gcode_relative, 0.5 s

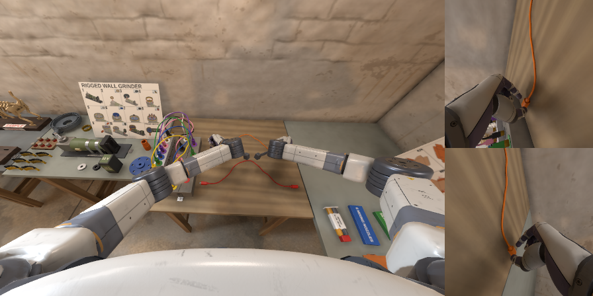R 597 -338 26, -1 -64 -77, 100 -4 2, 10, tips 15 29 125, 16 65 125, 6 43 74, -10 40 66, -21 39 60. L 612 58 27, 4 64 -76, -100 5 -2, 10, tips 15 -29 124, 15 -65 125, 6 -44 74, -10 -40 66, -21 -39 60. Base. Head 0 52. Camera 125 0 655, 62 0 -78, 0 -100 0

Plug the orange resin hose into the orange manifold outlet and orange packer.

T1 G91 G1 X-0.3 Y0.1 Z-9.9 A0.0 B0.0 C0.0 S9.8
T2 G91 G1 X-0.1 Y-0.3 Z-10.5 A0.0 B0.0 C0.0 S10.5
